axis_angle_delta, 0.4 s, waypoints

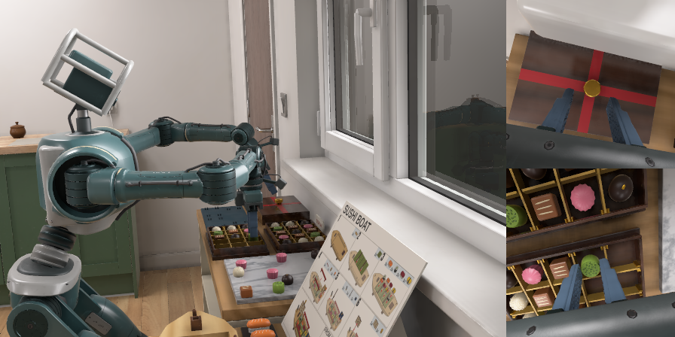R 462 -26 51, 0 0 -100, 1 -100 0, 26. L 576 332 90, 42 1 -91, 1 -100 0, 46. Base. Camera 249 -1777 544, 12 98 -18, 99 -13 -5

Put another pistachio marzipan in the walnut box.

right position: 0.0 0.0 -1.0; gripper: 4.1
left position: 0.0 0.0 0.0
